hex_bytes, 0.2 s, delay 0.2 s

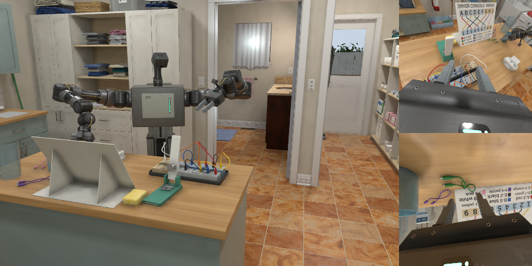R -642 530 1612, -3 74 -67, 100 0 -5, 50. L 9 292 1617, -70 53 -47, -56 0 83, 51. Base. Camera 631, 0 25 97, 100 0 0

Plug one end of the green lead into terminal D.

80D8008028008008008B88008008008008008008A7800800800
